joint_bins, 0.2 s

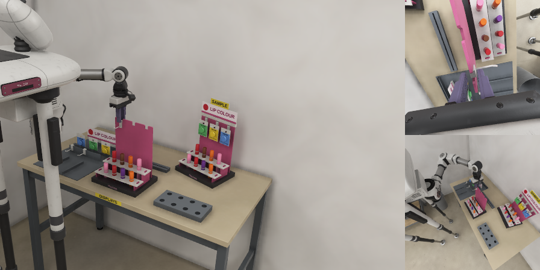R joints -55 105 76 118 72 94 24, 648 -48 288, 3 0 -100, -100 0 -3, 22. Torso joints 674. Base. Camera -721 -1113 948, 84 38 -39, 44 -89 8

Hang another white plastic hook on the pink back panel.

125 133 119 123 120 135 133 52 128 128 128 128
